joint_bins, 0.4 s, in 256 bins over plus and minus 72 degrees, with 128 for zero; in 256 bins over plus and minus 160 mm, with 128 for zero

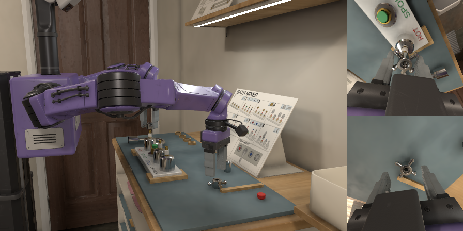R joints 110 53 64 91 -48 -97 -68, 545 -295 71, -1 0 -100, 73 68 -1, 65. L joints 106 41 86 119 -41 -109 -19, 403 95 137, 0 0 -100, -76 65 0, 44. Torso joints 719. Base. Camera 226 -1140 395, 22 96 -17, 98 -22 -1

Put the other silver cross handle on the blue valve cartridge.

127 127 127 127 127 129 125 176 128 128 128 128 128 128 128 93 128 128 128 128
